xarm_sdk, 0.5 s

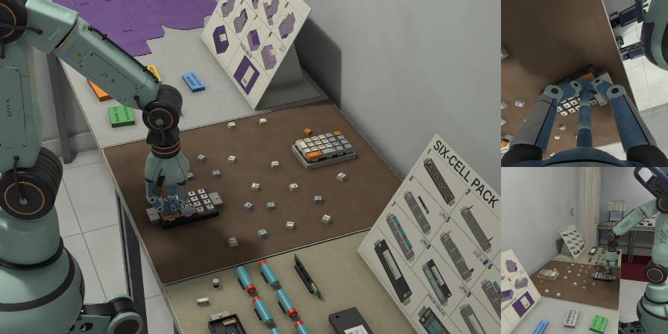R 240 -87 46, 0 -1 -100, -51 86 -1, 0, tips 0 -7 148, 7 4 148, -7 4 148. Base. Camera -119 -1418 1199, 30 74 -61, 93 -37 1
arm.set_servo_cartesian([240.4, -87.4, 46.0, -179.5, 0.0, -149.6])
arm.set_gripper_position(0)
arm.move_thumb(0.0, -6.6, 147.8)
arm.move_index(7.3, 4.3, 147.8)
arm.move_middle(-6.9, 4.3, 147.8)
base.move(0.0, 0.0, 0.0)

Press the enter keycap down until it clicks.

arm.set_servo_cartesian([240.4, -87.0, 44.4, -179.5, -0.2, -149.6])
arm.set_gripper_position(212)
arm.move_thumb(0.0, 20.5, 129.1)
arm.move_index(-23.8, -13.9, 119.8)
arm.move_middle(25.3, -14.7, 118.9)
base.move(-0.1, 0.0, 0.0)
